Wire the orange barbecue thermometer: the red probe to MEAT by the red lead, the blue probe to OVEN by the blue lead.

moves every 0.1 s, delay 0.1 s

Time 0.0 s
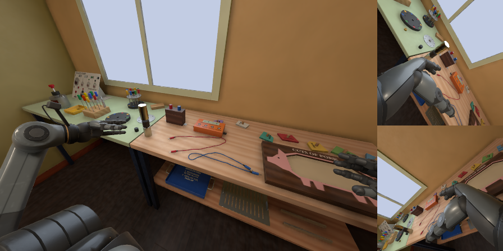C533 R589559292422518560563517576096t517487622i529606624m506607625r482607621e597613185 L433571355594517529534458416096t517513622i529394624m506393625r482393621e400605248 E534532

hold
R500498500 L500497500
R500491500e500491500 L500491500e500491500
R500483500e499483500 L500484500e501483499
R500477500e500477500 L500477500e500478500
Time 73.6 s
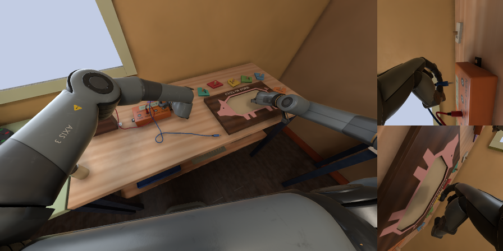C554 R609621389550539577413528541028t517516608i527577609m506544575r487540566e624558265 L459625385416550523492529405001t517467607i525445608m506455563r486457556e447548304 E491553

L499507500
hold
hold
hold
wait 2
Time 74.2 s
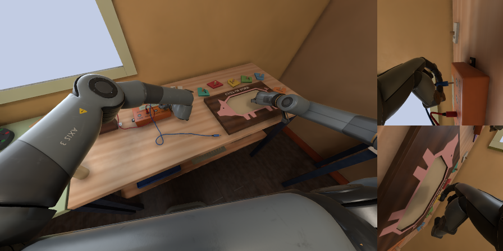C554 R609621389550539577413528541028t517516608i527577609m506544575r487540566e624558265 L459628385416550523492529405001t517467607i525445608m506455563r486457556e448551304 E491553

L499499500
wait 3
L501502499
L502504499
L502506499501500500500
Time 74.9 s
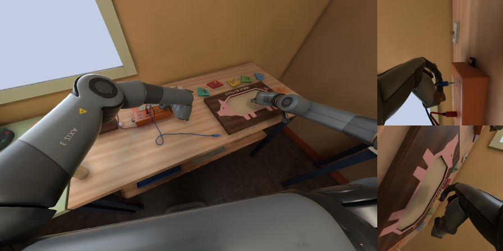C554 R609621389550539577413528541028t517516608i527577609m506544575r487540566e624558265 L459628385416550523492529405001t517467607i525445608m506455563r486457556e448551304 E491553

L502507499
L503506498
L504503498
L505502498
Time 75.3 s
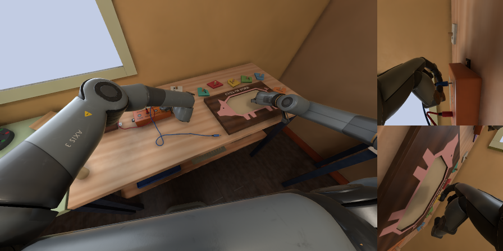C554 R609621389550539577413528541028t517516608i527577609m506544575r487540566e624558265 L460631385416549523492530405001t517467607i525445608m506455563r486457556e450554304 E491553

L504502498t503495498
Lt503494498i500506497
L501501500t502495498i499505497
hold
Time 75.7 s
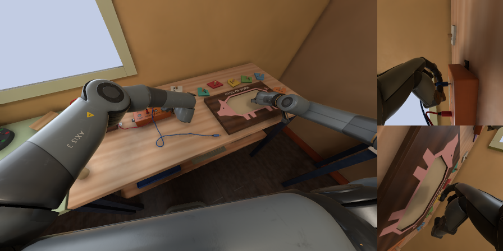C554 R609621389550539577413528541028t517516608i527577609m506544575r487540566e624558265 L462631384416549523492530405001t517467607i525445608m506455563r486457556e451554304 E491553

L500500500
hold
L500502500t502493497i499506496m500500501
L500506500499500499500i499507496
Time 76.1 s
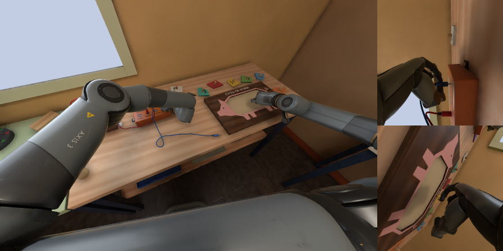C554 R609621389550539577413528541028t517516608i527577609m506544575r487540566e624558265 L462631384416550523492530405001t517467607i525445608m506455563r486457556e451554304 E491553

L499509499499500498500t503492497i500508495
L499511498499500498500t503490496i499509494
L498512498500500498500t502488495i499511494
L498513498t503487494i499513493
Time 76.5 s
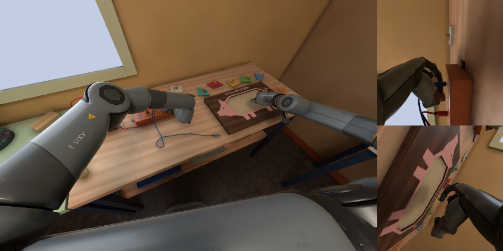C554 R609621389550539577413528541028t517516608i527577609m506544575r487540566e624558265 L461634384417552523492530405000t516466607i525444609m506455564r486457556e450556304 E491553

L499510498t504486493i499515491
L499507497499500500500t505485493i499516490
R498500501 L498507497
L498507498i499517489
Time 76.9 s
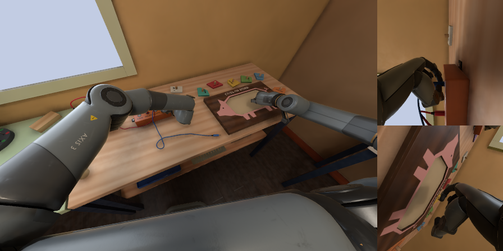C554 R609621389550539577413528541028t517516608i527577609m506544575r487540566e624558266 L461636384418552523492530405000t515464606i525443609m506455564r486457556e451557304 E491553

hold
L498505498
L499502500
L499499501
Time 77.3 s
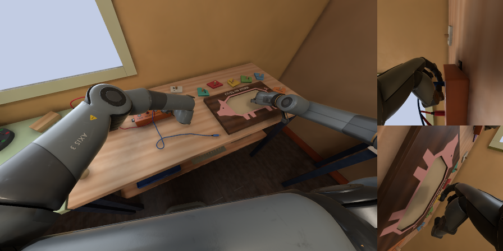C554 R608621389550539577413528541028t517516608i527577609m506544575r487540566e623557266 L461636384418552523492530405000t515464607i525443609m506455564r486457556e450557303 E491553

L500497501
L500496501
Li499516490m500500499
R501499499 L500497501t505483492i499517489
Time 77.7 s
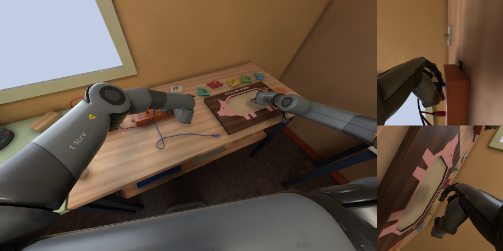C554 R609621389550539577413528541028t517516608i527577609m506544575r487540566e624557265 L462635384418552522492529405000t515465607i525444609m506455564r486457556e451556303 E491553

Lt505483491
R500500499 Li499517488
hold
L500499500t504485492i499514490m500501502r500500501
L500500500t503494496i500505495m500501506r500501505
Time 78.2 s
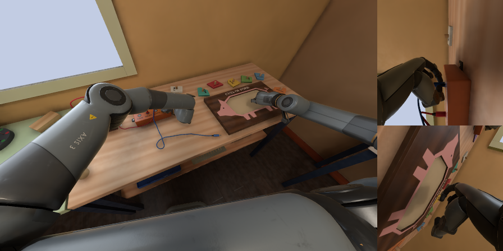C554 R609621389550539577413528541028t517516608i527577609m506544575r487540566e624558265 L462635384418552522492529405000t515465608i525445610m506455563r486457556e451556303 E491553

Lt502502500i500495499m500501507r500502508
Lt503504500i501493499m500502508r500500507
L500497500t503504500i501493500m500500506r500501507
L500494499t502504500m500500505r500501506
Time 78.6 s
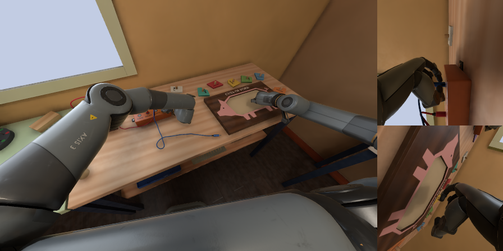C554 R609621389550539577413528541028t517516608i527577609m506544575r487540566e624558265 L462635385418552523492530405002t516467607i525441609m506457570r487459564e451557303 E491553

L499494499t500501500i500499500m500499502
L499497499r500500501
Lr500500498
hold
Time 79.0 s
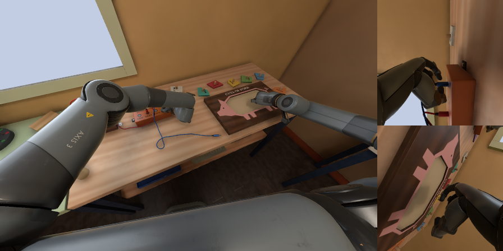C554 R609621389550539577413528541028t517516608i527577609m506544575r487540566e624558265 L462633384418552523492529405007t518470607i525437609m506456575r487460569e450554303 E491553

L500500500
Lt500498500i500502500
L500500500t500496500i500505500
L500500501
Lt500497500i500505500
